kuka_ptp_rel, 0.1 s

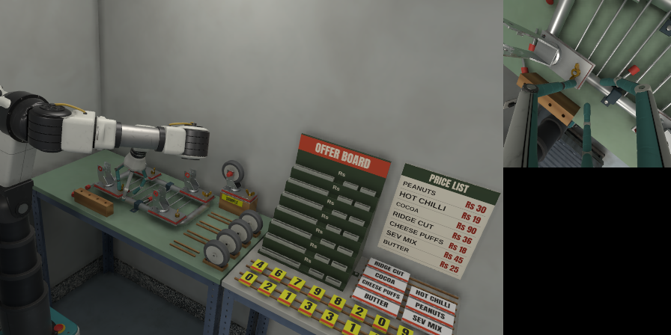R joints 82 44 -107 102 -91 56 -37, 447 -56 60, -2 29 -96, 6 -95 -29, 57, tips 0 -32 199, 31 18 199, -32 18 199. Torso joints 422. Base. Camera -636 -1120 981, 81 39 -45, 49 -86 13

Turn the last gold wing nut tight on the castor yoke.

PTP_REL {A1 0.06, A2 0.06, A3 0.11, A4 0.04, A5 0.10, A6 0.14, A7 -0.04}
GRIP(61.2)
SET_thumb({thumb_x 0.0, thumb_y -1.0, thumb_z 0.3})
